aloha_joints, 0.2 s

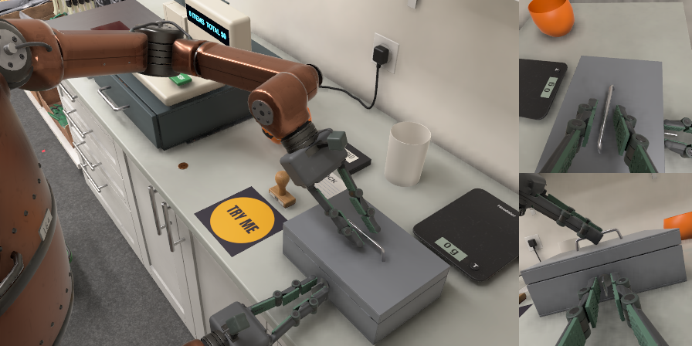R joints 18 10 -45 81 -140 -4 -21, 548 194 36, 70 71 0, 71 -70 0, 20. L joints 27 65 -24 103 -114 54 -20, 622 281 117, 61 -31 -73, -68 -68 -28, 28. Torso joints 492. Camera 566 -372 779, -14 75 -64, 99 17 -2
[0.475, 1.129, -0.424, 1.806, -1.981, 0.936, -0.340, 0.20, 0.317, 0.167, -0.783, 1.420, -2.448, -0.078, -0.368, 0.15, 0.492]

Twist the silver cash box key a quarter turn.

[0.477, 1.122, -0.428, 1.802, -1.989, 0.933, -0.339, 0.20, 0.322, 0.161, -0.781, 1.412, -2.448, -0.076, -0.369, 0.15, 0.492]
